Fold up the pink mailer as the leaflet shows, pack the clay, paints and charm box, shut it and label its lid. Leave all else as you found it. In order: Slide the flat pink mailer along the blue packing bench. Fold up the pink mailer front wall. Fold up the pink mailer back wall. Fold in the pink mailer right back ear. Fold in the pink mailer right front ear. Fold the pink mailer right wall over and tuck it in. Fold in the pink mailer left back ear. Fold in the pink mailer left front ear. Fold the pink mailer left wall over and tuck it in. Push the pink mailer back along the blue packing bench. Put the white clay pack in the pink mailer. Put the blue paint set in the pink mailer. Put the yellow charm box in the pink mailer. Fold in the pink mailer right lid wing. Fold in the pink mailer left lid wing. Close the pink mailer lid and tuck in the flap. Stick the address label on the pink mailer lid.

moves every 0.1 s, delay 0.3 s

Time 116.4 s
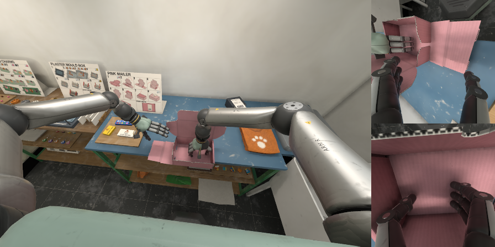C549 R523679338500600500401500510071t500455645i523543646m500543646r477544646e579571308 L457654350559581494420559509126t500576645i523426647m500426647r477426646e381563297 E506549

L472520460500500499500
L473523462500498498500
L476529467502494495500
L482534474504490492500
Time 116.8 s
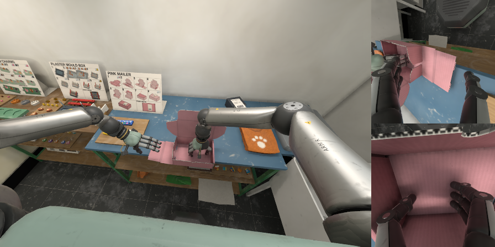C549 R523679339500600500401500510071t500455645i523543646m500543646r477544646e579571309 L447659331559581494420559509126t500576645i523426647m500426647r477426647e369564282 E506549

L486542480506485488500
L490547485507481486500
L492549488508480486500e504524499
L493550490508481486500
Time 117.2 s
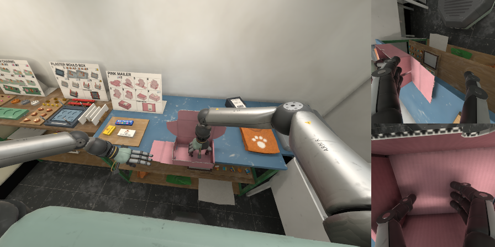C549 R523679339500600501401500510071t500455645i523543646m500543646r477544646e579571309 L437673318566575505425566502126t500576645i523426647m500426647r477426647e362566267 E506549

L496546495506487490500
L499540498503494496500
L502525501
L502509501500499500500
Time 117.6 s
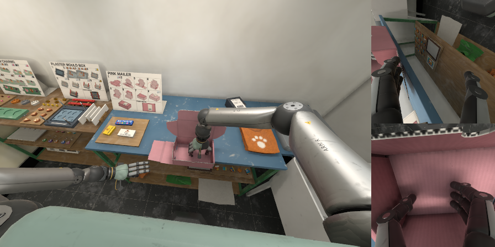C549 R523679339500600500401500510071t500455645i523543646m500543646r477544646e579571309 L433694313574560530439579492126t500576645i523426647m500426647r477426647e364576265 E506549

L501501500500499500500
L502499500
L502499502t500497500i500502500m500502500r500502500
L504500511t500494500i500505500m500505500r500505500
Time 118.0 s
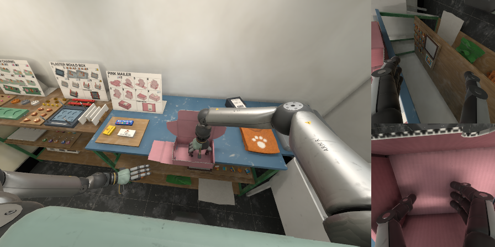C549 R523679339500600500401500510071t500455645i523543646m500543646r477544646e579571309 L433702314575558534441581492126t500576645i523426647m500426647r477426647e368587268 E506549

L507502519t500491500i500508500m500508500r500508500
L509500523t500490500i500510500m500510500r500510500
L507495520t500489500i500511500m500510500r500511500
L504479513500503502500t500491500i500511500m500510500r500511500
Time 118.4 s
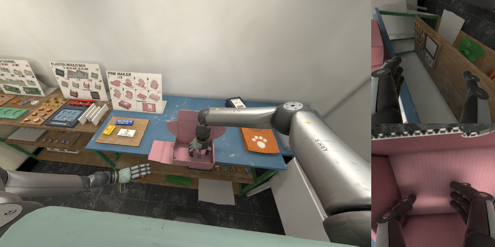C549 R524679339500600501401500510071t500455645i523543646m500543646r477544646e579571309 L434702317575557534442581492124t500572645i523430647m500430647r477430647e368587268 E506549

L502464506499506503500t500493500i500511500m500510500r500511500e488469501
L504456502499510504500t500494500i500511500m500510500r500511500
L508454503499513505500t500494500i500511500m500510500r500511500
L512453505497519509500t500493500i500511500m500510500r500511500
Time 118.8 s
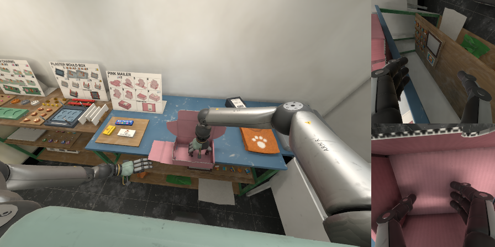C549 R523679339500600500401500510071t500455645i523543646m500543646r477544646e579571309 L436697324575558532440580493101t500560645i523443647m500442647r477443647e369586271 E506549

L517453505495523512500t500492500i500504500m500510500r500504500
L525452503494519516500t500491500i500504500m500504500r500504500
L531457498493512519500t500491500i500503500m500504500
L538461496494507521500t500499500i500502500r500502500
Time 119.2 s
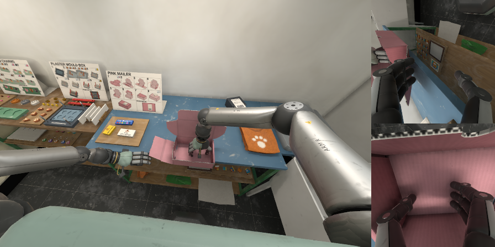C549 R524679339500600501401500510071t500455645i523543646m500543646r477544646e580571309 L440677325573567514432573505083t500554645i523455647m500454647r477457647e364571270 E506549

L541467495495503521500t500488499i500508499m500509499r500508499e523483543
L543474494498501521500t500475496i500516498m500516498r500514498
L543481495501500519500t500465492i500520497m500519497r500518497
L541490495501500512500t500502500i500496500m500495500r500493500
